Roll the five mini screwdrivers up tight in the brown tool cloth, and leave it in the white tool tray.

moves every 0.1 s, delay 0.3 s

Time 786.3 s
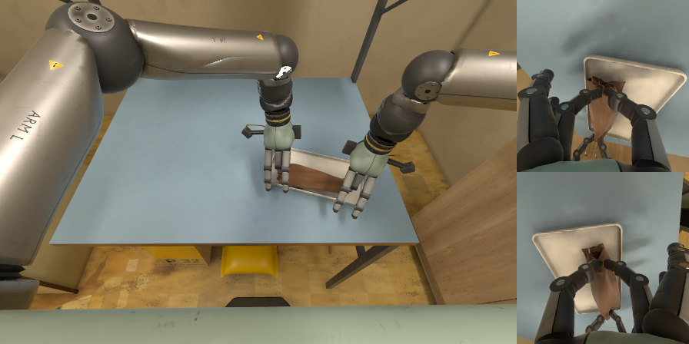C555 R559631333491600500467496406001t500488644i523593636m500508647r477593636e622535292 L517634346513596474529521593000t500511643i523422645m500494644r477422645e450538322

R500493501e497494501 L499494502
R500493501 L498494502
R500493502 L498494502
R500493502 L498495502
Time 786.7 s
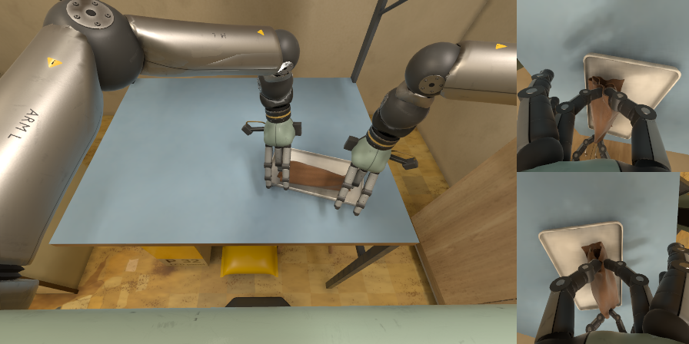C555 R560628333491600500467497406001t500488645i523593636m500508647r477593636e622534291 L517632347513596474529521593000t500511643i523422645m500494644r477422645e451537321

R501493502 L498495502
R501494502 L498495502
R500496501
hold
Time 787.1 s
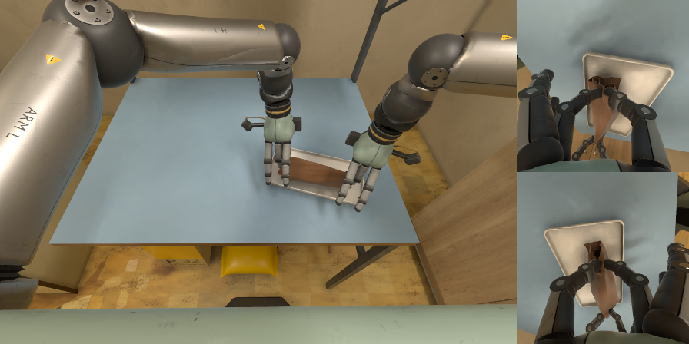C555 R560625335491600500467497406001t500488645i523593636m500508647r477593636e622532291 L517629349513596474529521593000t500511643i523422645m500494644r477422645e451536321

L498499499
hold
hold
hold
